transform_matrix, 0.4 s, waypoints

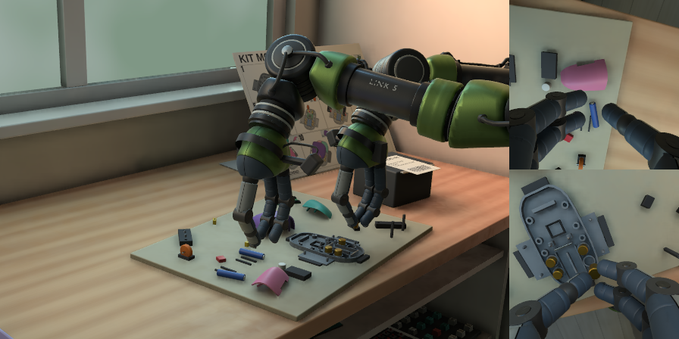R 365 123 69, 1 -1 -100, -28 -96 1, 2, tips 0 -10 146, 12 11 148, -12 7 146. L 404 330 92, 0 0 -100, -3 100 0, 14, tips 0 16 146, 12 -15 147, -12 -15 147. Base. Camera -137 1069 457, 58 -77 -29, -79 -61 3
right matrix: 0.959 -0.283 0.006 0.365 -0.283 -0.959 -0.013 0.123 0.009 0.010 -1.000 0.069; gripper: 0.002; thumb: 0.000 -0.010 0.146; index: 0.012 0.011 0.148; middle: -0.012 0.007 0.146
left matrix: -0.999 -0.033 -0.001 0.404 -0.033 0.999 0.001 0.330 0.001 0.001 -1.000 0.092; gripper: 0.014; thumb: 0.000 0.016 0.146; index: 0.012 -0.015 0.147; middle: -0.012 -0.015 0.147
base: 0.000 0.000 0.000

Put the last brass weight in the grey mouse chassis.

right matrix: 0.958 -0.288 0.007 0.362 -0.288 -0.958 -0.004 0.129 0.008 0.002 -1.000 0.043; gripper: 0.000; thumb: 0.000 -0.006 0.144; index: 0.012 0.006 0.146; middle: -0.012 0.007 0.147
left matrix: -0.999 -0.037 0.000 0.403 -0.037 0.999 0.001 0.330 0.000 0.001 -1.000 0.092
